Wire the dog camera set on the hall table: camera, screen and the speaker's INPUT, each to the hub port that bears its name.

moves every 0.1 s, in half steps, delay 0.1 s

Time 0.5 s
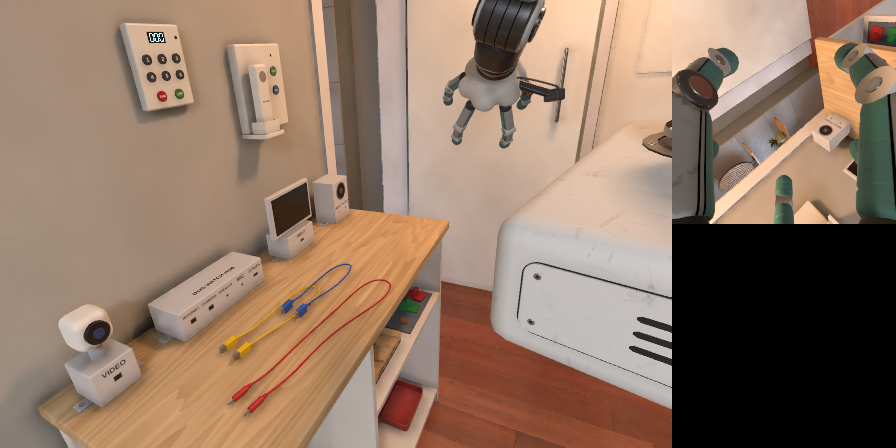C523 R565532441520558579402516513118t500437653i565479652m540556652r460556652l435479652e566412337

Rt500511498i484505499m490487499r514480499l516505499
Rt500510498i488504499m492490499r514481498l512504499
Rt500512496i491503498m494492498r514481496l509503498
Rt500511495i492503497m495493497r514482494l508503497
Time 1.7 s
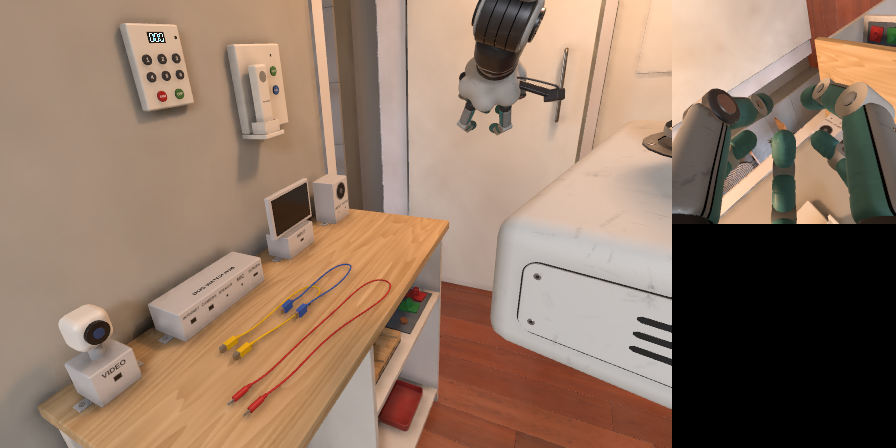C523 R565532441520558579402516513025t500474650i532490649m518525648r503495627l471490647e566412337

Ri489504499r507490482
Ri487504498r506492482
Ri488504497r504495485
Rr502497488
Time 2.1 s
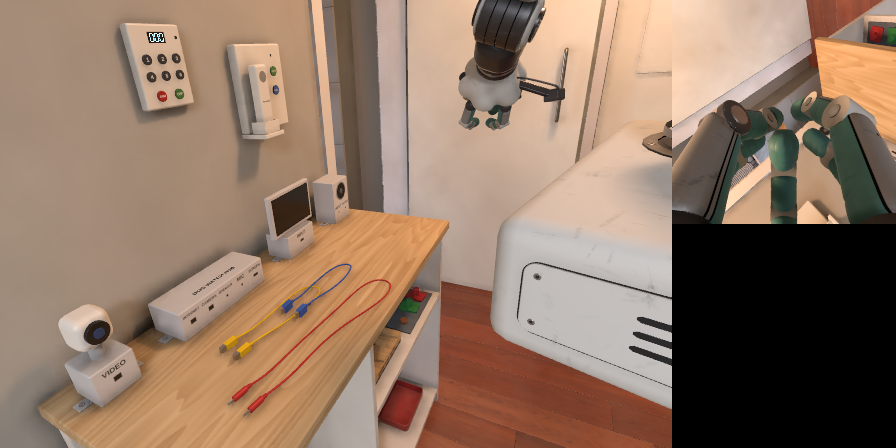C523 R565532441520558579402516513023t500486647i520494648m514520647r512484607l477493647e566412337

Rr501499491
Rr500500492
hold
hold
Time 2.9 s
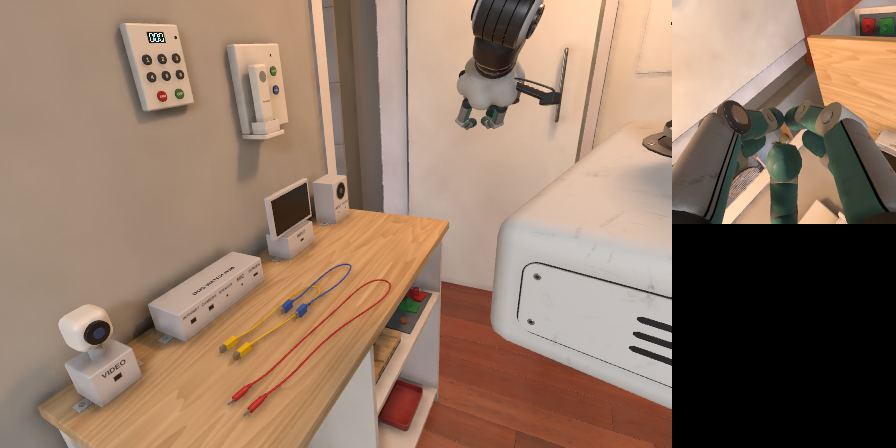C523 R563533441518562576402505519024t500486646i514496647m514520647r513483594l477493647e567411337

R487512501488528547500
R485512502487528550500
R485512502487530552500
R487512503487532552500
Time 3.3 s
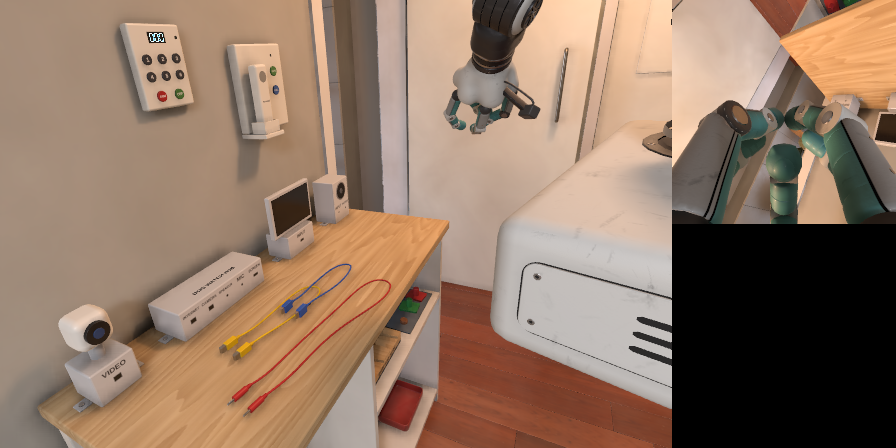C523 R559537442507574567415469543024t500486646i514496647m514520647r513483594l477493647e568411337

R487512501485532552500
R487510501483532549500
R487512501481532549500
R487512503480532547500
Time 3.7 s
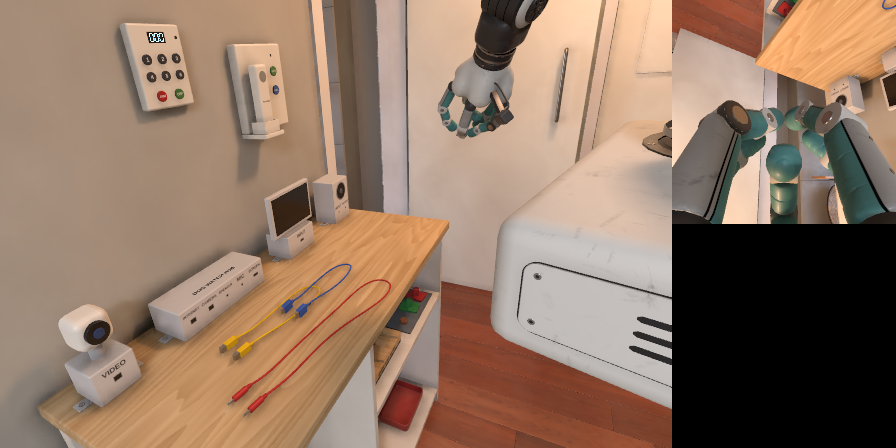C523 R556539442494581558442450564024t500486646i514496647m514520647r513483594l477493647e568412339

R487512503478534546500
R485512500476534546500
R487512501474534545500
R487512501474534545500
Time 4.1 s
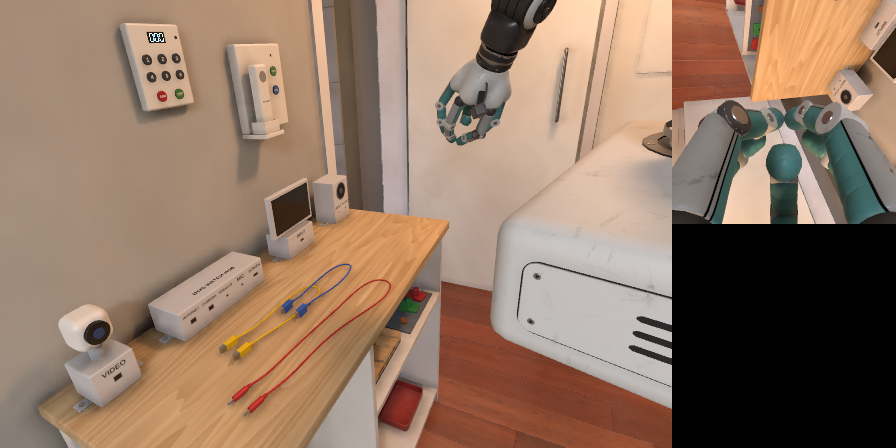C523 R552543442478585548480448583024t500486646i514496647m514520647r513483594l477493647e570413344

R487512501474534545500
R487512501475532543500
R487512501473532543500
R487514501470532544500
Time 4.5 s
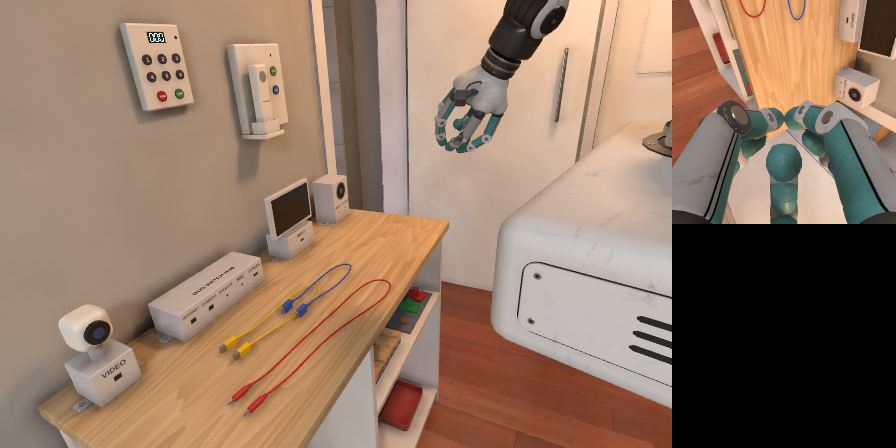C523 R548546442458583537523470593024t500486646i514496647m514520647r513483594l477493647e572416353

R487514501470532544500
R489512501470530544500
R489512501470530544500
R488514499468528544500
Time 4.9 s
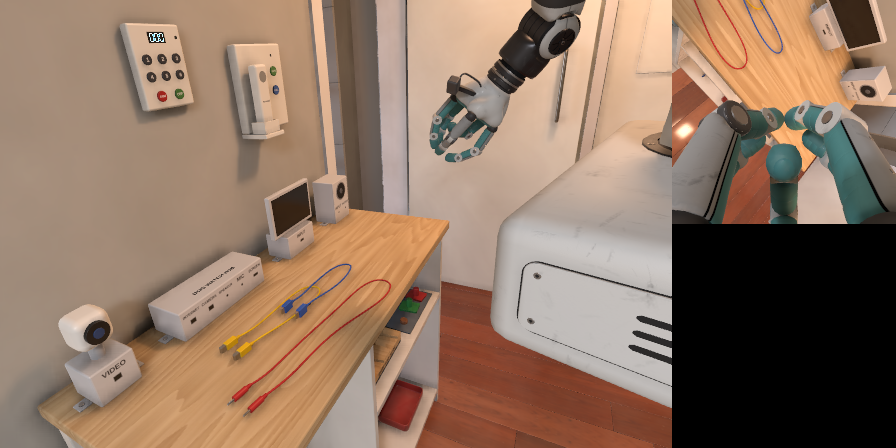C523 R545548443442575532547499588024t500486646i514496647m514520647r513483594l477493647e575420360

R486514499468528544500
R486514499468528544500
R488514499466526543500
R488514499466524543500
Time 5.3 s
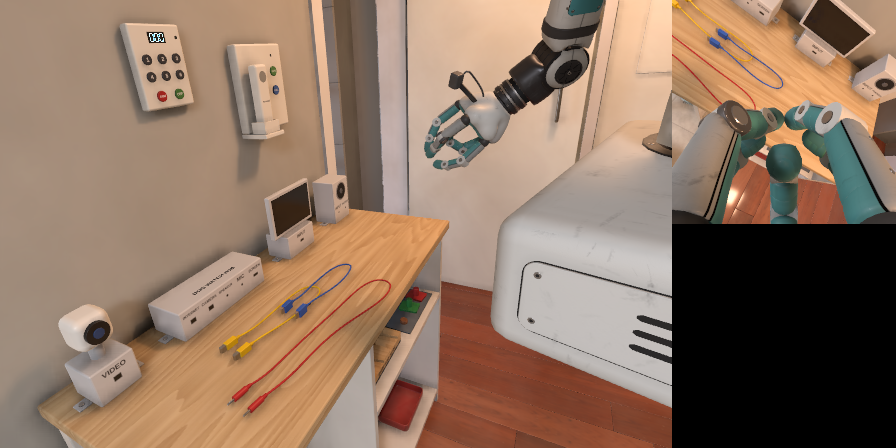C523 R541551443425560529559538572024t500486646i514496647m514520647r513483594l477493647e579426370

R488512499469522542500
R490510499472518536500
R492508498479512528500
R495506497485508519500
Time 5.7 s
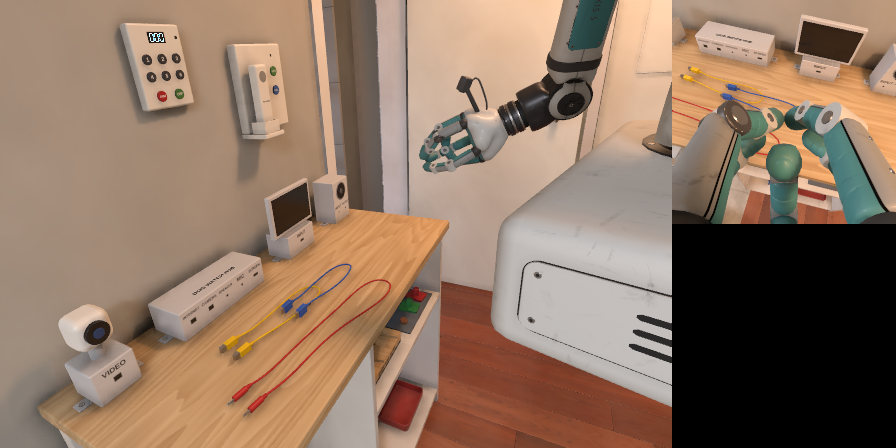C523 R539554443415543530552569550024t500486646i514496647m514520647r513483594l477493647e583435380

R497502497493506511500
R499500498
hold
hold
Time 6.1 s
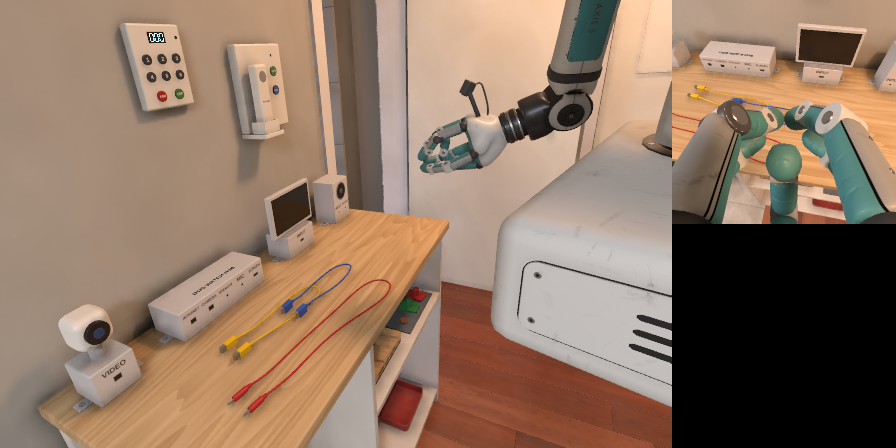C523 R538554443413539531549575545024t500486646i514496647m514520647r513483594l477493647e584438383

hold
hold
R501496496
hold
R499498496
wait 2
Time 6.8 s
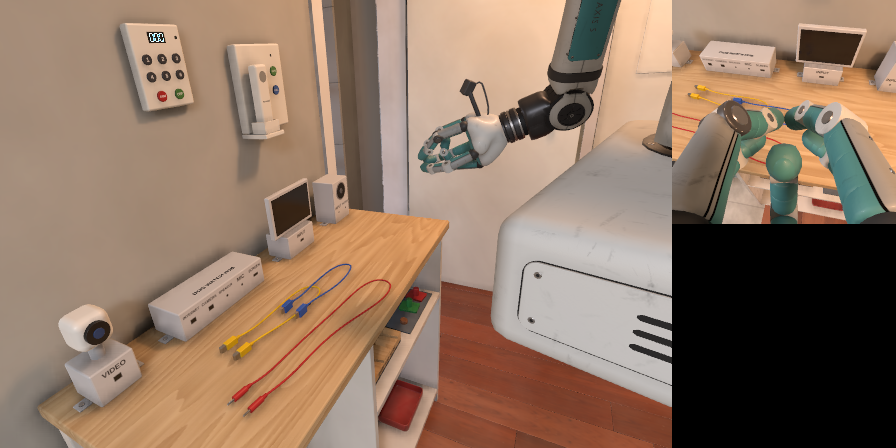C523 R538554443413539531549575545024t500486646i514496647m514520647r513483594l477493647e584437382

hold
B502497500
B508490500
B516479500
B524468500
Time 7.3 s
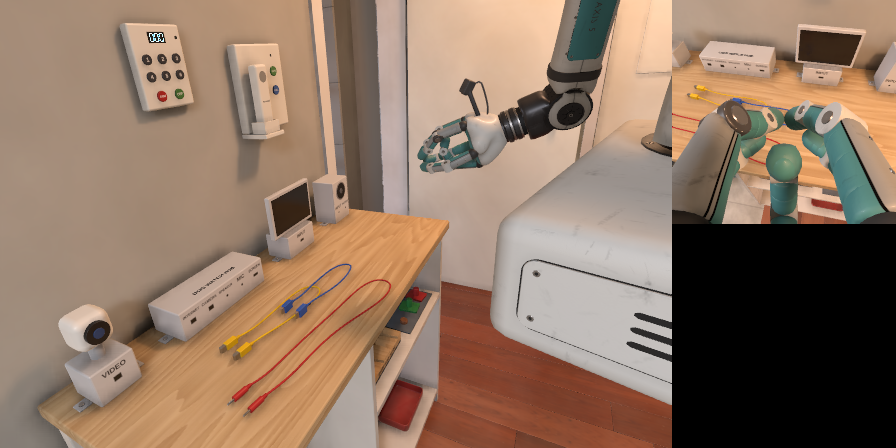C523 R538554444413539531549574545024t500486646i514496647m514520647r513483594l477493647e584437385

B530459500
B535454500
B536453500
B535454500
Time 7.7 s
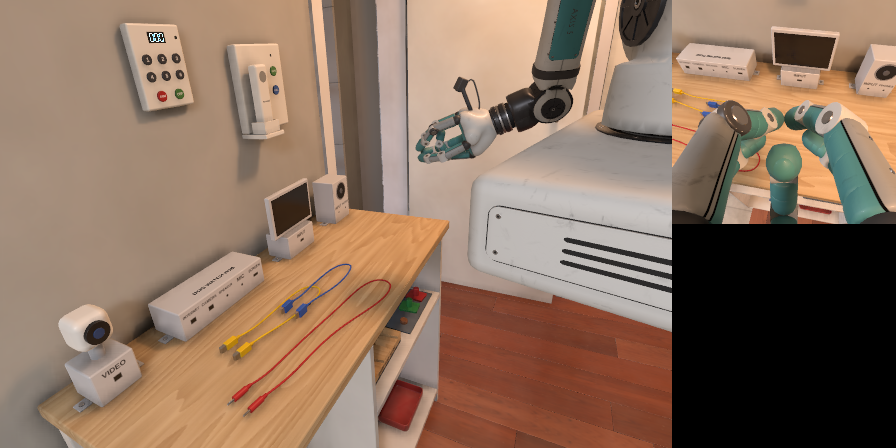C523 R541554470413539531549575545024t500486646i514496647m514520647r513483594l477493647e588437412

B532457500
R501496494 B528463500
B521472500
B513483500
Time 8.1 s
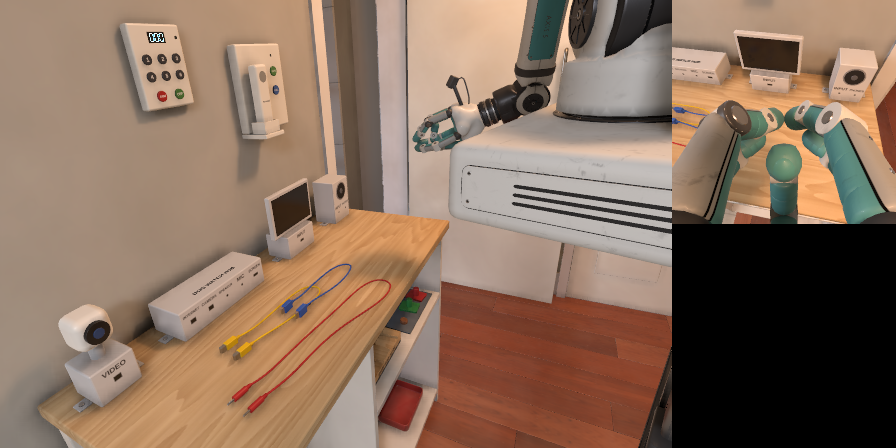C523 R544555491413539530549575545024t500486646i514496647m514520647r513483594l477493647e590437429

B505493500
hold
hold
hold
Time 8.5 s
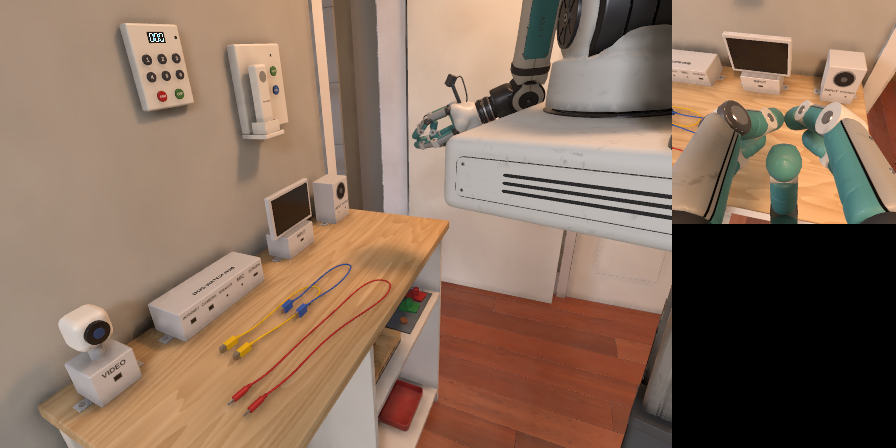C523 R545554495413539531549575545024t500486646i514496647m514520647r513483594l477493647e591437435

hold
hold
hold
hold
